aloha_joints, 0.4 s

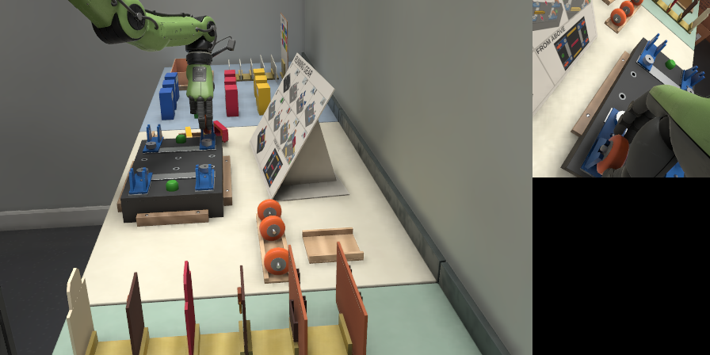R joints 36 12 46 -104 148, 516 -308 117, 21 14 -97, -90 -37 -25, 41, tips 16 18 124, 23 75 125, 7 73 125, -10 43 55. Torso joints 886. Base. Camera -775 -959 566, 86 33 -39, 34 -94 -3
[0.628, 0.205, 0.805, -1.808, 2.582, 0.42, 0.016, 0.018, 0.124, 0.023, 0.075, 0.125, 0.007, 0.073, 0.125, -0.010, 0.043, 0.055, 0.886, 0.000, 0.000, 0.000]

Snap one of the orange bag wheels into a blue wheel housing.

[0.631, 0.204, 0.788, -1.793, 2.582, 0.27, 0.016, 0.028, 0.123, 0.022, 0.068, 0.124, 0.007, 0.070, 0.124, -0.010, 0.043, 0.055, 0.886, 0.000, 0.000, 0.000]
